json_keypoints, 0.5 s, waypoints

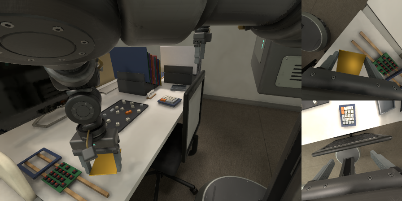R 351 -163 1034, 0 0 -100, 0 -100 0, 110. L 485 422 829, -1 0 -100, 87 50 0, 78. Camera 200 617 1184, 45 -78 -43, -88 -47 -6
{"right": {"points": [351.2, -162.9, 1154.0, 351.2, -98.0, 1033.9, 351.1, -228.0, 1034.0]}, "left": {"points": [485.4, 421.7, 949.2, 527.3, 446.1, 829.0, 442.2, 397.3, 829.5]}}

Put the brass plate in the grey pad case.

{"right": {"points": [350.8, -163.2, 1154.1, 350.8, -98.2, 1034.1, 350.8, -228.2, 1034.1]}, "left": {"points": [484.8, 371.4, 950.6, 522.8, 348.6, 830.8, 447.5, 394.2, 830.5]}}
